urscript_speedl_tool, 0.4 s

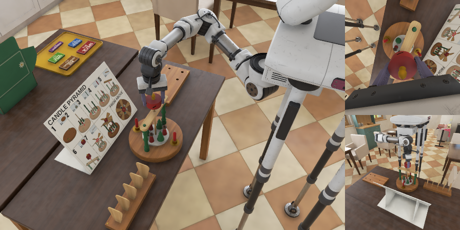R -75 887 893, 2 100 0, -98 2 -18, 63. Base. Camera 1146, 0 73 68, 100 0 0

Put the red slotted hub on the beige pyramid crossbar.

speedl(in_tool([0.001, 0.001, 0.046, 0.00, 0.00, 0.00]), a=5)
rq_move(131)
set_base([0.000, 0.000, 0.000])
